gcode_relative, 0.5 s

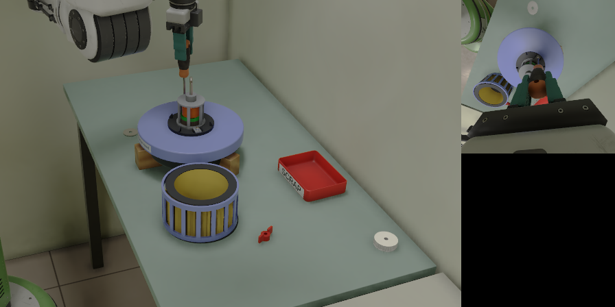R 290 529 281, 2 0 -100, 10 100 0, 30. Base. Camera 760 -981 998, -18 82 -54, 97 24 3

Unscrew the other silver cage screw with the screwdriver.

G91 G1 X1.5 Y-1.5 Z-0.9 A0.0 B0.1 C61.6 S21.0
